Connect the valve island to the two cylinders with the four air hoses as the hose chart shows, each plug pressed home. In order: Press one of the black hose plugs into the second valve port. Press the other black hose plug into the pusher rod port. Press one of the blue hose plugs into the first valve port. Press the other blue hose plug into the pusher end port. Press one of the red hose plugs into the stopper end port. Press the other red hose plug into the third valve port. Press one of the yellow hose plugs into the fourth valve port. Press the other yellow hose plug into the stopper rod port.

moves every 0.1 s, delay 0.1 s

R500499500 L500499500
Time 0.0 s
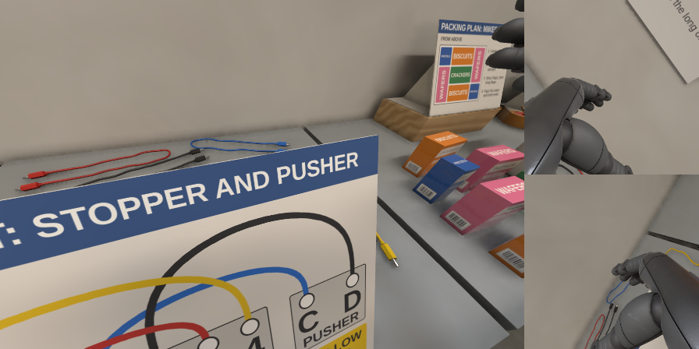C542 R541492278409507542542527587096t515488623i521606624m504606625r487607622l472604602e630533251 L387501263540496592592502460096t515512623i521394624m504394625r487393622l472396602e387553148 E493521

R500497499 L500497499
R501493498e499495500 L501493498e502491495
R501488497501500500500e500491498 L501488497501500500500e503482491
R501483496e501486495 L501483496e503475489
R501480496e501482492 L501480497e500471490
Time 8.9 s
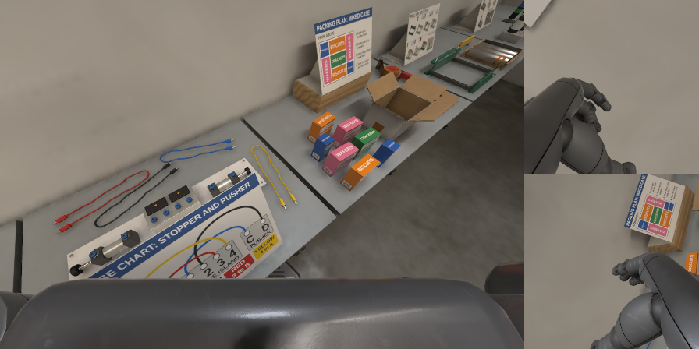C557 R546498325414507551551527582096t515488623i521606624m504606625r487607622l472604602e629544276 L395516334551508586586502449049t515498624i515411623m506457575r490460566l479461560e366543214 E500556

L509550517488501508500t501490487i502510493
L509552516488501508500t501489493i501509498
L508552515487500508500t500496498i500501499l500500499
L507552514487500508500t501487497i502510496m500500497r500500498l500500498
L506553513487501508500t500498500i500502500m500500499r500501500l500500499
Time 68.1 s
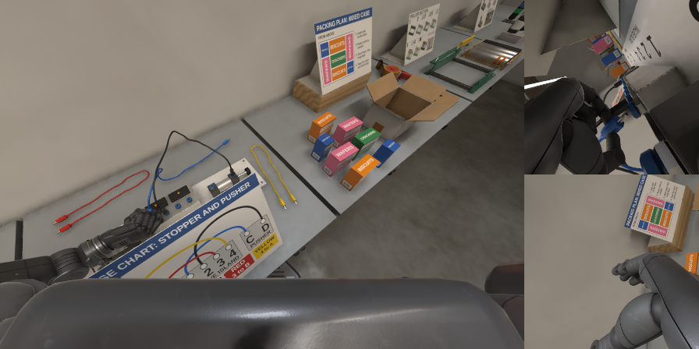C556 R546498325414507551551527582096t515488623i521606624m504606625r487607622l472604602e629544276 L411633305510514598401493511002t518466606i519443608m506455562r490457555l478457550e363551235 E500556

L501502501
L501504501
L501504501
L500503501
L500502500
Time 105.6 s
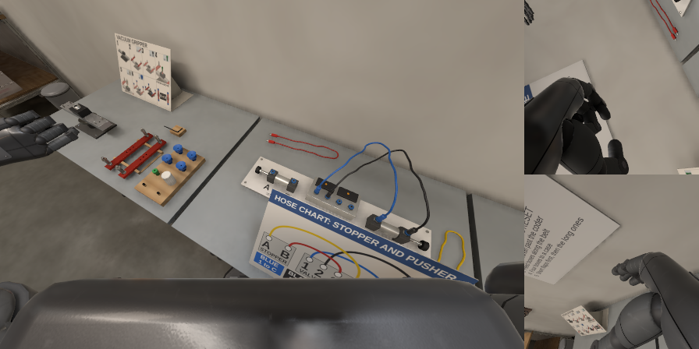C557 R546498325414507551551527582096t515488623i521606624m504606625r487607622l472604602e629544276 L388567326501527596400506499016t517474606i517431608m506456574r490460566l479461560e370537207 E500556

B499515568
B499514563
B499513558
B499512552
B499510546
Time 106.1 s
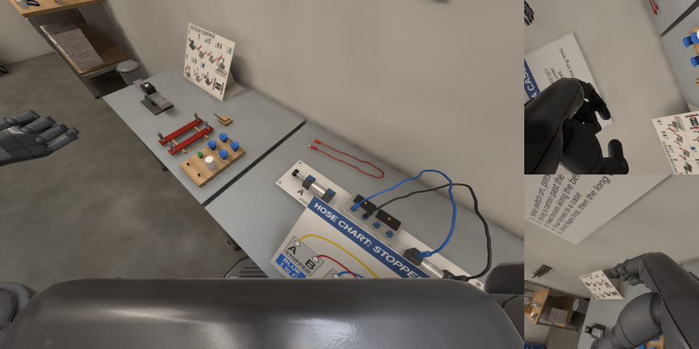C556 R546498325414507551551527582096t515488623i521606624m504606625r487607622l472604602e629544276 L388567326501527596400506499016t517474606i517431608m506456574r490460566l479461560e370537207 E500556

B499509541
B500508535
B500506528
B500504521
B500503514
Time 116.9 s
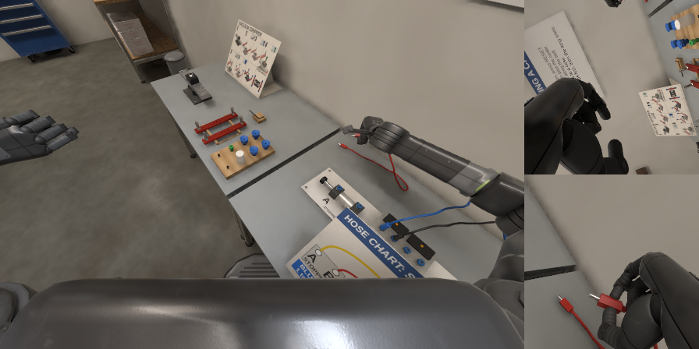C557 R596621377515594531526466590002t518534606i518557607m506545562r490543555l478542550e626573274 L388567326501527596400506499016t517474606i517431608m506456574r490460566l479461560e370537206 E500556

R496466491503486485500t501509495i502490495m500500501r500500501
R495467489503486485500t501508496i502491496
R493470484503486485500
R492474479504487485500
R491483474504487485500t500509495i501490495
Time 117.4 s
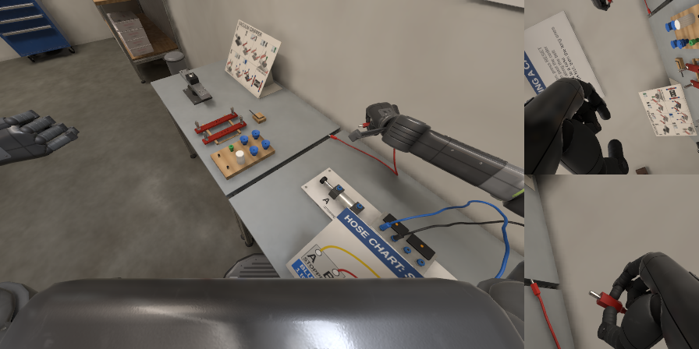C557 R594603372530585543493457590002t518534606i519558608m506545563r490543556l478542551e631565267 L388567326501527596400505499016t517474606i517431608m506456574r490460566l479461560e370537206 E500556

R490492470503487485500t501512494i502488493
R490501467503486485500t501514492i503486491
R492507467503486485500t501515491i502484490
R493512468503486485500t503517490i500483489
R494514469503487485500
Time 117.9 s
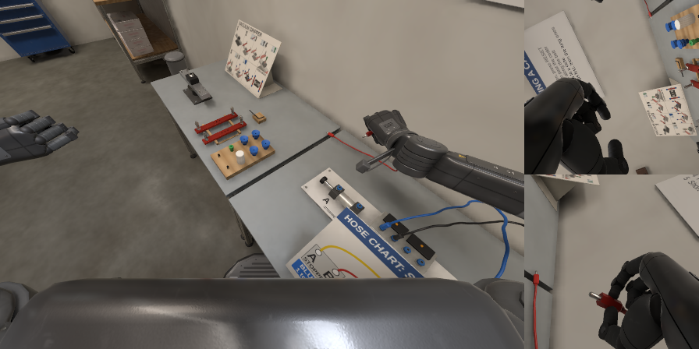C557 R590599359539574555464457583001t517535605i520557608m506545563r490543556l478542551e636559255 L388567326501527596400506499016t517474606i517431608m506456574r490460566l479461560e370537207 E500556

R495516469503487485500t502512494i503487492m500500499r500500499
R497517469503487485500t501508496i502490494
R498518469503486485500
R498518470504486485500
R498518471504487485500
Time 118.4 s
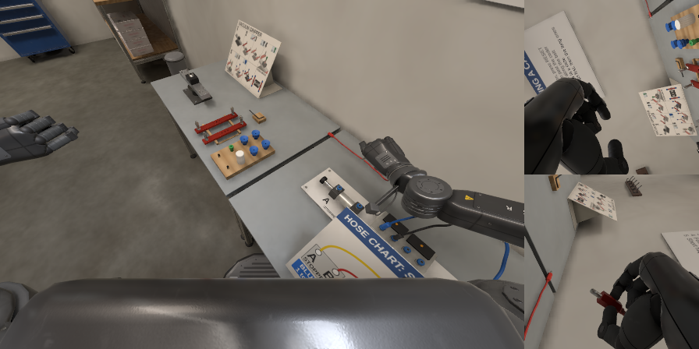C556 R588607341542557570433467567002t518535605i518558608m506545562r490543555l478542550e638553244 L388567326501527596400506499016t517474606i517431608m506456574r490460566l479461560e370537207 E500556

R499519472503487485500t500507496i502490495
R500520472503487484500
R500521472503486484500t500509496i502489494m500500501
R500522473504486485500t500507496i501490494
R500524475503487485500
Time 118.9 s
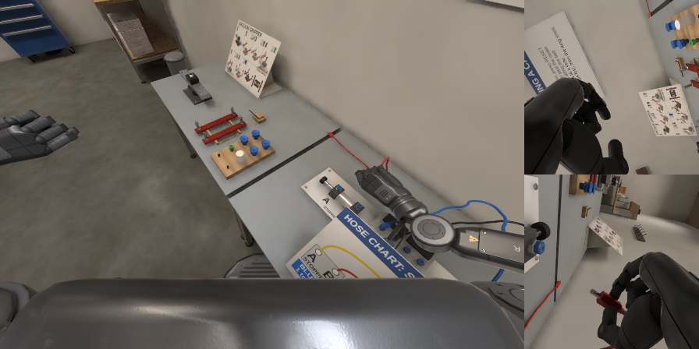C556 R587616326537541583413485547002t518534605i519558608m506545562r490543555l478542550e638548239 L388567326501527596400505499016t517474606i517431608m506456574r490460566l479461560e370537207 E500556

R500525477503490488500
R500525481502493492500
R500523487501496496500
R501518494
R501510499
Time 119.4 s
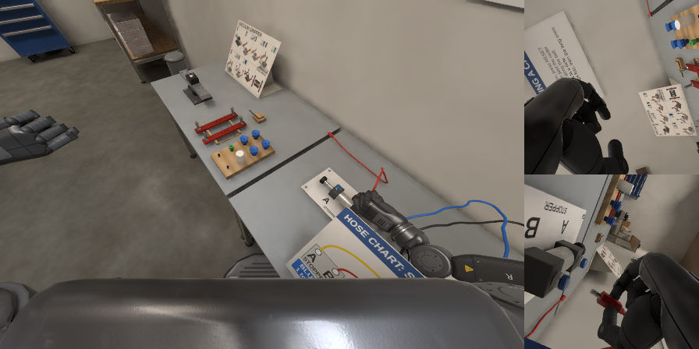C556 R586628315530531590405500532002t518534605i518558608m506545563r490543555l478542550e638551240 L388567326501527596400505499016t517474606i517431608m506456574r490460566l479461560e369537207 E500556

hold
R500500500
hold
hold
hold
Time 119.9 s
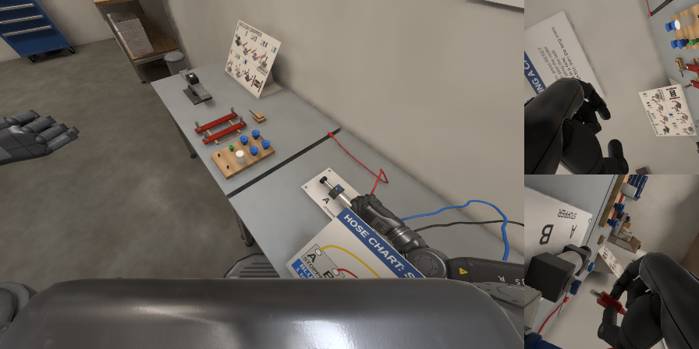C556 R586631315530531590405500532002t518534605i518558608m506545563r490543555l478542550e638553240 L388567326501527596400505499016t517474606i517431608m506456574r490460566l479461560e370537207 E500556

hold
R501499503
hold
hold
hold
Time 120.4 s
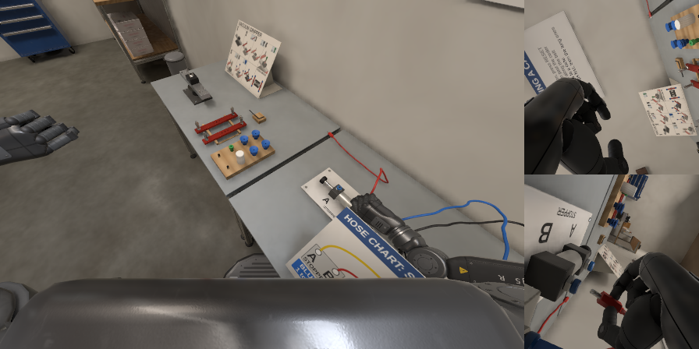C556 R587630315530531590405500532002t518534605i518558608m506545563r490543555l478542550e638553240 L388567326501527596400505499016t517474606i517431608m506456574r490460566l479461560e370537207 E500556

hold
hold
hold
hold
R500500501
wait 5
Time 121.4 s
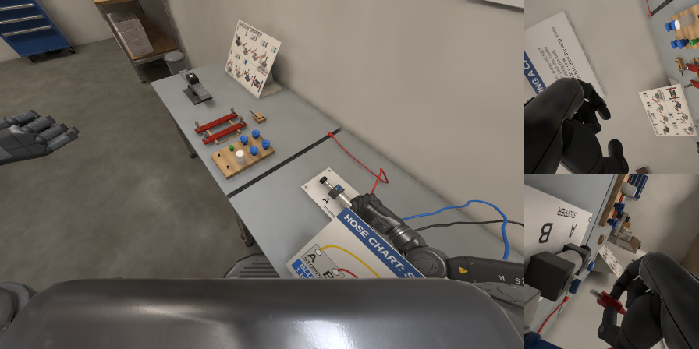C556 R587630315530531590405500532002t518534605i518558608m506545563r490543555l478542550e638553240 L388567326501527596400505499016t517474606i517431608m506456574r490460566l479461560e370537207 E500556

hold
hold
Rt499507497
hold
hold
hold
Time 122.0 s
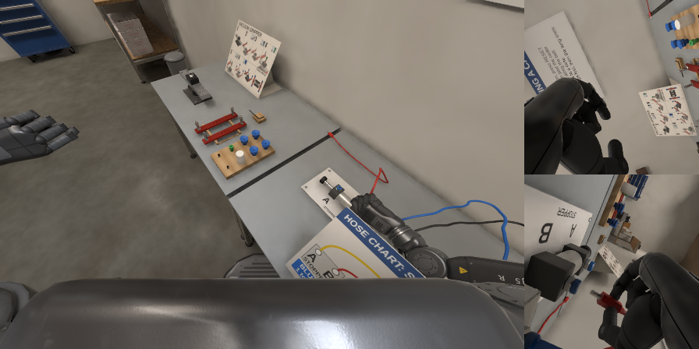C556 R587630315530531590405500532002t517534606i518557608m506545563r490543555l478542550e638553240 L388567326501527596400505499016t517474606i517431608m506456574r490460566l479461560e369537207 E500556

hold
R501505503506500500500
R502509505512499501500
R501508504510499502500
R501502503504500501500t501510495i503488492
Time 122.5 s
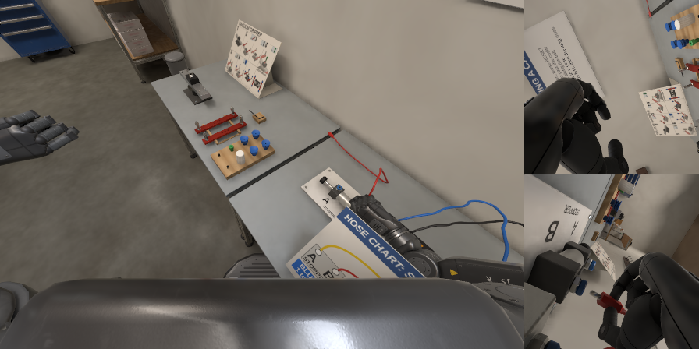C556 R587632316529524593405497531002t517534606i518557608m506545563r490543555l478542550e638557242 L388567326501527596400506499016t517474606i517431608m506456574r490460566l479461560e370537207 E500556

R500500501t501507496i502490493
Rt501507497
hold
hold
hold
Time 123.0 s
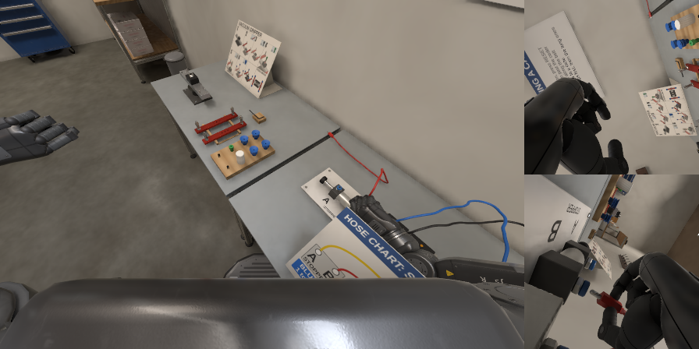C556 R587633316529521593405495531002t518534606i518557608m506545563r490543555l478542550e638559243 L388567326501527596400505499016t517474606i517431608m506456574r490460566l479461560e370537207 E500556

R500500502
R500501502
R500502502
R501503501
R501503501
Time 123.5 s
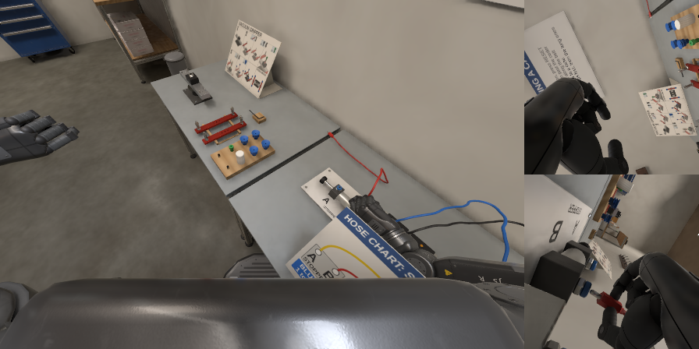C556 R587633317529521593405495531002t518534606i518557608m506545563r490543555l478542550e638560243 L388567326501527596400505499016t517474606i517431608m506456574r490460566l479461560e370537207 E500556

R500503500
R499503499
hold
R500502500
R500502500t501510495i503488493
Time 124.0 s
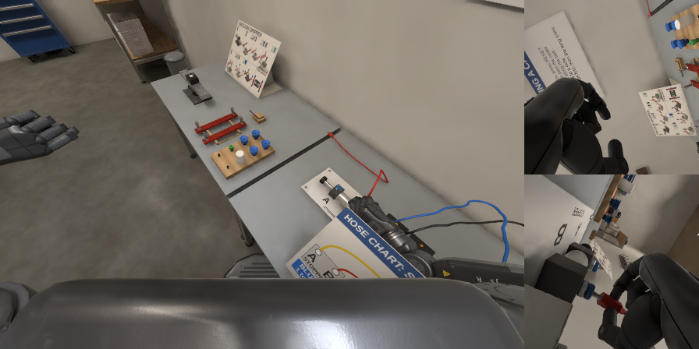C556 R587634316529521593405495531002t517534606i518557608m506545563r490543555l478542550e637561243 L388567326501527596400505499016t517474606i517431608m506456574r490460566l479461560e370537207 E500556

Rt501512494i503486491
Rt502514492i504484489
Rt502516491i504483488
Rt502518490i504481487
R500502500t503519489i505480485
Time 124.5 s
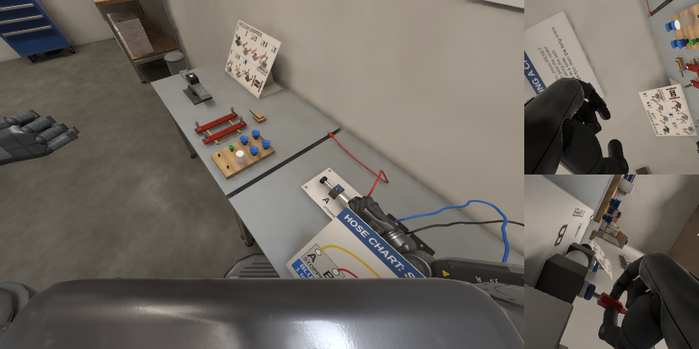C556 R587634316529521593405495531002t517534605i518557608m506545563r490543555l478542550e637561243 L388567326501527596400505499016t517474606i517431608m506456574r490460566l479461560e370537207 E500556

R500503499t503518490
R500503497
R499503497
R499503497
R499503496
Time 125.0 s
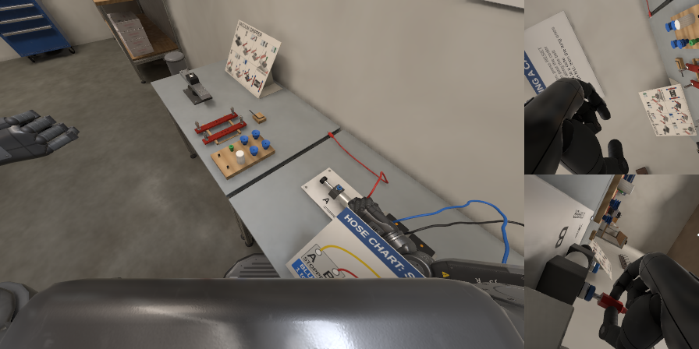C556 R586635316529520593405495531001t517535605i518557608m506545563r490543555l478542550e637561243 L388567326501527596400506499016t517474606i517431608m506456574r490460566l479461560e370537207 E500556

hold
hold
hold
hold
R501505498499500501500t504521487i505479483
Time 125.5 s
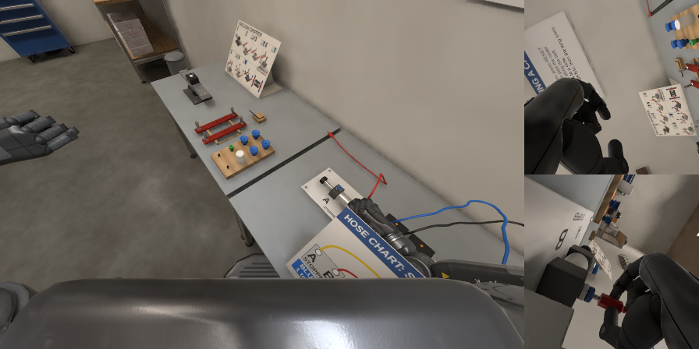C556 R586635315529520593405495531001t517535606i519557607m506545563r490543555l478542550e637561243 L388567326501527596400506499016t517474606i517431608m506456574r490460566l479461560e370537207 E500556

R501507498500500502500t504523486i505477482
R502510498500500503500t505524485i506475481
R502510498500500503500e498507506
R502511498499500503500i506475480
R502511499499500502500
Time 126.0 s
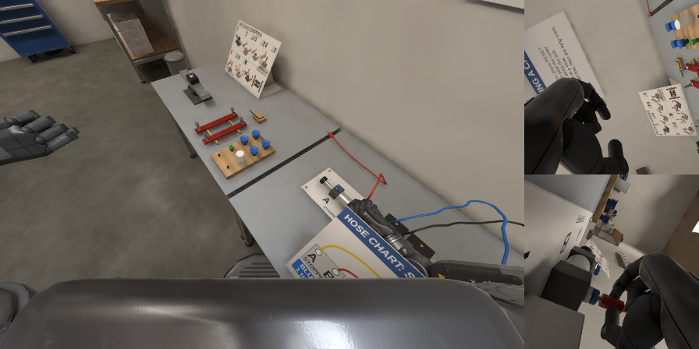C556 R587636315529520594405491531001t515535605i518557608m506545563r490543555l478542550e637563244 L388567326501527596400506499016t517474606i517431608m506456574r490460566l479461560e370537207 E500556

R503512499499500502500
R505512500t507524483i506475481
R506510499
R506508497
R505508496
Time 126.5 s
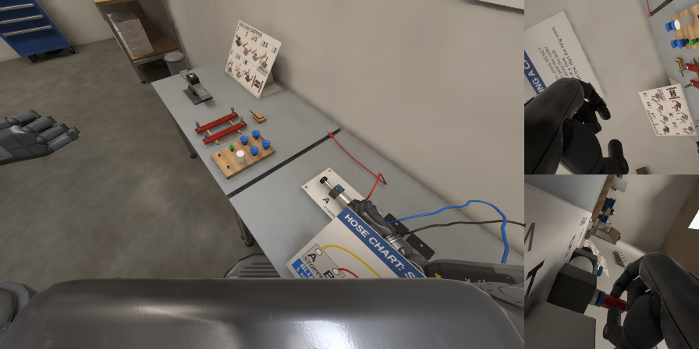C556 R587638315528520594406487530000t513537605i518558608m506545563r490543555l478542550e637565246 L388567327501527596400506499016t517474606i517431608m506456574r490460566l479461560e370537208 E500556

R504508494
R502508494
R501509495
R500509497
R500508499
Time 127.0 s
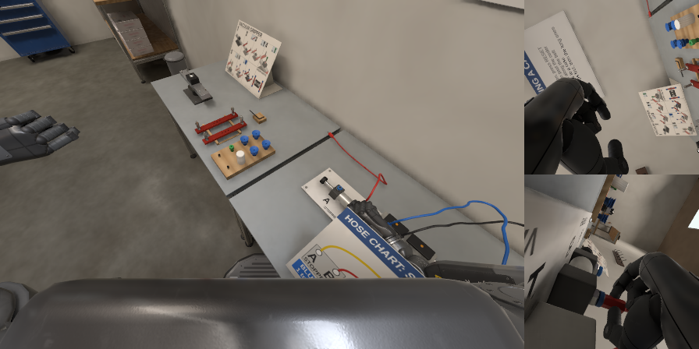C556 R587638315528519594406487531000t513537605i518558608m506545563r490543555l478542550e637565245 L388567326501527596400506499016t517474606i517431608m506456574r490460566l479461560e370537207 E500556

R501508500
R503508500
R503507499
R503507498
R503507497
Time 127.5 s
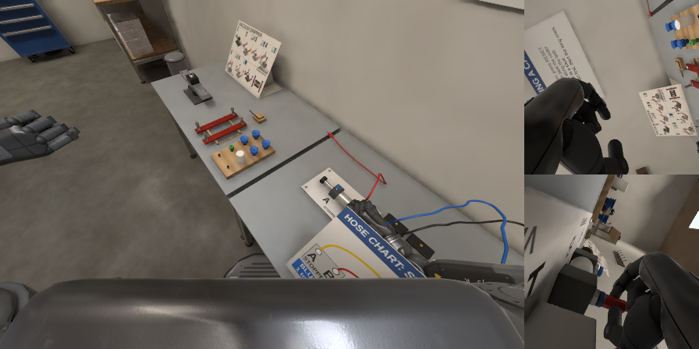C556 R587638316528520594406487531000t513537605i518558608m506545563r490543555l478542550e637565246 L388567327501527596400506499016t517474606i517431608m506456574r490460566l479461560e370537208 E500556

hold
hold
R501504499498500496500
R500500501497500494500
R500498501498500495500
R500498501
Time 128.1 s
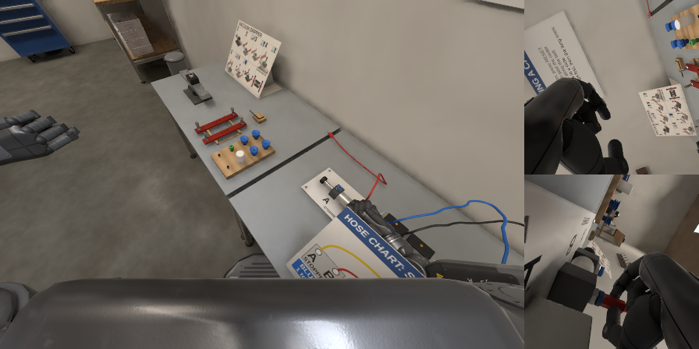C556 R587638315529520594405492531000t514536605i518558608m506545563r490543555l478542550e637564245 L388567326501527596400506499016t517474606i517431608m506456574r490460566l479461560e370537207 E500556

R501498500
hold
hold
hold
R500499501t502513493i503486492
R500500501t499500500i500499500
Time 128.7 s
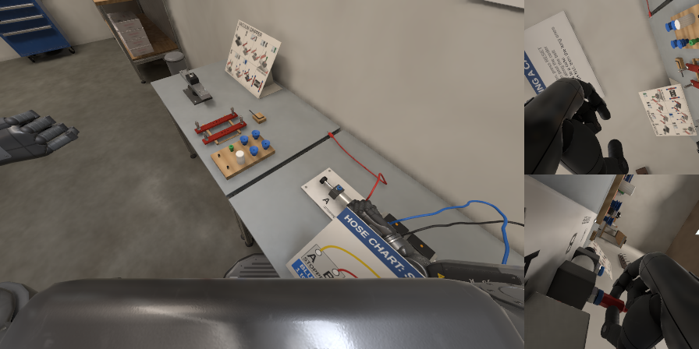C557 R586638315529520594405494531000t516536605i518558608m506545563r490543555l478542550e637563244 L388567326501527596400505499016t517474606i517431608m506456574r490460566l479461560e370537207 E500556

Rt500499500i500501500
Rt500498500i500501500
Rt501498499i500501499
Rt501497499i500501499
Rt501491500i499508499m500499504r500498504l501498503
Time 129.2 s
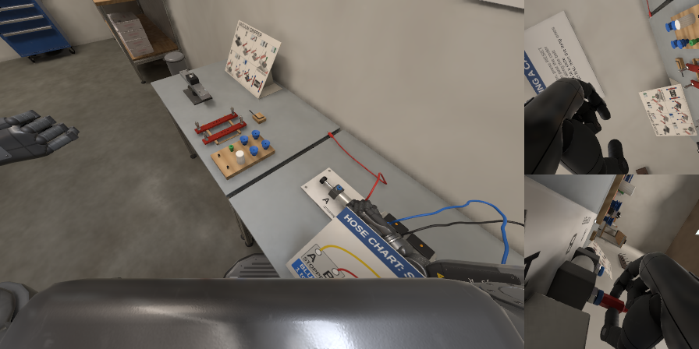C556 R586638315529520594405494531004t515534606i518560609m506545563r490543555l478542550e637564245 L388567326501527596400505499016t517474606i517431608m506456574r490460566l479461560e369537207 E500556

Rt501490503i499511499m500500506r500499503l500499503
Rt501494501i499508499m500500506r500498507l501498506
Rt501499500i500502500m500500506r500499504l500499503
Rm500499505l501498504
R500496497m500499504r500500502l501499503
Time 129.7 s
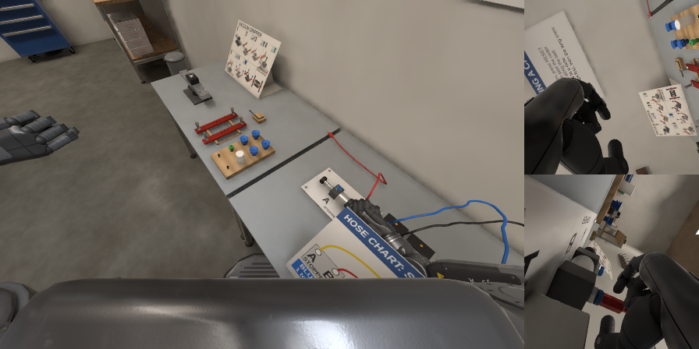C556 R586638315529520594405494531018t517524606i517570607m506544570r490541562l478540556e637563245 L388567326501527596400505499016t517474606i517431608m506456574r490460566l479461560e369537207 E500556

R499490490r500500502
R501477488m500500501r500500502l500500502
R506461495m500500501r500500502
R509453505500502502500l500500501
R509455511499504505500
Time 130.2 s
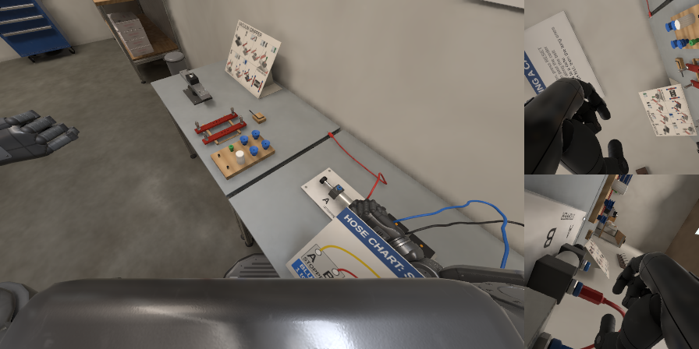C556 R587629311529520593405494531016t517525606i517569608m506544574r490541564l479539559e638555241 L388567326501527596400505499016t517474606i517431608m506456574r490460566l479461560e369537207 E500556

R508462513499508510500r500499501
R508468514499511513500
R508472514500513515500
R510474515500513516500
R513477516500513516500
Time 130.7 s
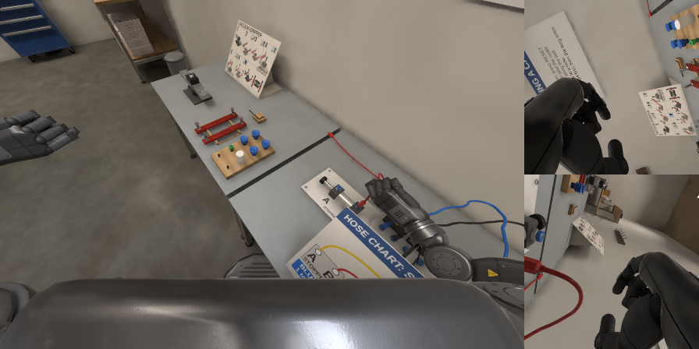C556 R592610317539528588413478545016t517525606i517569608m506543574r490540566l479539559e638542234 L388567326501527596400505499016t517474606i517431608m506456574r490460566l479461560e369537207 E500556

R517480518499513515500
R520484519499513516500
R522488520499513516500
R523492519499513515500
R524495519499513515500
